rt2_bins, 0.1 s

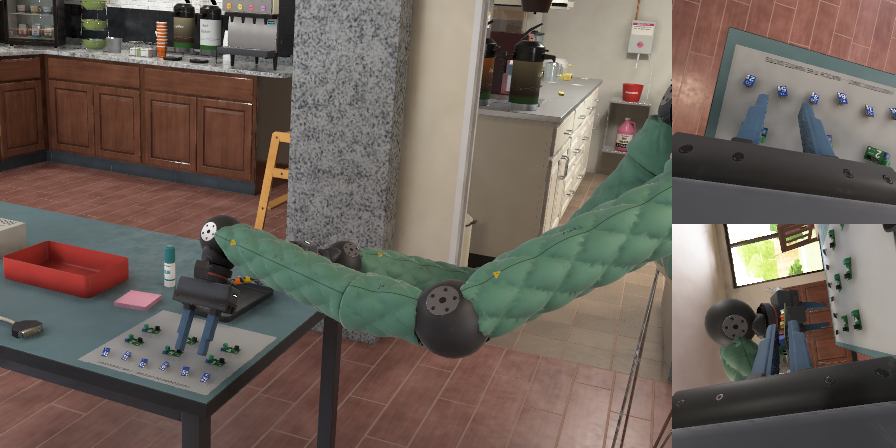R 919 53 123, 67 74 1, 4 -2 -100, 11. L 991 245 44, 9 51 -86, 98 -17 0, 36. Camera 514 1445 667, 18 -94 -28, -98 -20 6

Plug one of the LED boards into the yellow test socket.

0 128 128 128 128 128 128 255 128 133 127 128 128 140 202
